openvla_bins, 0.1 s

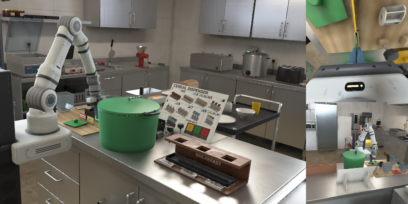R -330 89 1875, 10 99 10, 71 -14 69, 3. Base. Camera 641, 5 -97 -25

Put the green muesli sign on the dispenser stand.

129 110 120 128 128 128 0 128 128 128
